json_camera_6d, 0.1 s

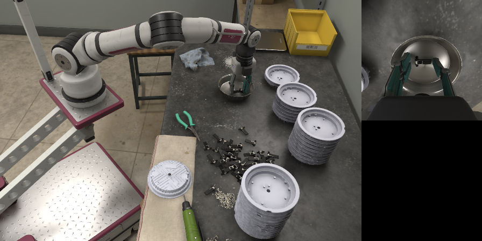R 243 -133 1271, 0 70 71, -97 19 -18, 53. Camera 855, 0 -69 -72
{"arm": {"position": [0.243, -0.133, 1.271], "rotation": [0.255, 0.690, -0.677, -0.967, 0.185, -0.175], "gripper": 0.053}}

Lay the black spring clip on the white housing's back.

{"arm": {"position": [0.243, -0.131, 1.272], "rotation": [0.257, 0.691, -0.676, -0.966, 0.186, -0.177], "gripper": 0.043}}
